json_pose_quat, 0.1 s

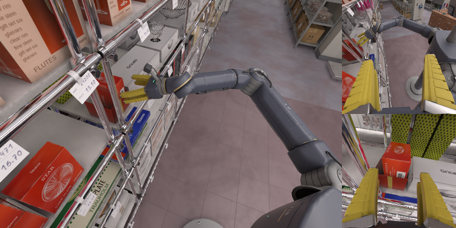R 773 -8 146, 80 50 -33, 53 -85 0, 94. L 290 295 333, 22 -89 -40, -97 -25 3, 110. Camera 281 255 635, 43 -47 -77, -69 -72 5
{"right": {"position": [0.773, -0.008, 0.146], "rotation": [0.157, -0.784, -0.224, -0.557], "gripper": 0.094}, "left": {"position": [0.290, 0.295, 0.333], "rotation": [0.346, 0.668, -0.504, 0.425], "gripper": 0.110}}

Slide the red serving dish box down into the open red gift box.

{"right": {"position": [0.736, -0.042, 0.155], "rotation": [0.156, -0.805, -0.248, -0.516], "gripper": 0.110}}
